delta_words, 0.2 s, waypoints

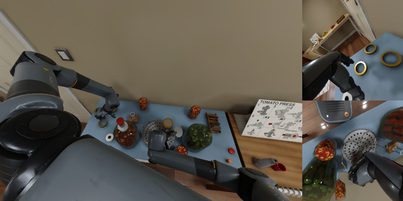R 139 653 240, 83 37 43, -48 86 19, 0, tips 17 41 123, 24 53 124, 6 52 123, -14 42 56. L -327 717 388, 2 100 -5, 100 -2 0, 90, tips 17 7 124, 28 -98 126, 6 -100 125, -13 -40 66. Base. Head 25 53. Camera 834, 0 80 60, 100 0 0

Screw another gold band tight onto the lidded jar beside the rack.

R left 14 down 12 near 45 tipnear 4 ccw 8 tipright 11t506532483i499483492m500487492r500500500 L left 45 down 28 near 12 tipaway 3 ccw 2 tipleft 1 open 1t500500500i500496498m500500500r500500500 B500500500
